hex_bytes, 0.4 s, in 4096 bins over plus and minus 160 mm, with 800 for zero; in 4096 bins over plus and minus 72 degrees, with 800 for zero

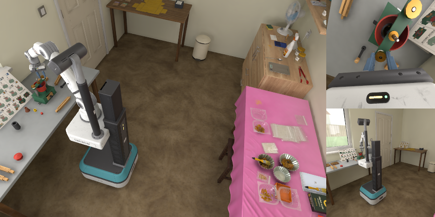R -944 1247 1336, 1 100 -1, -94 0 -35, 29. Base. Camera 1441, 6 77 64, 100 -7 0

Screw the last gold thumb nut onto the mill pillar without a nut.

7FE7FC7F7806800CFCFF6800800800
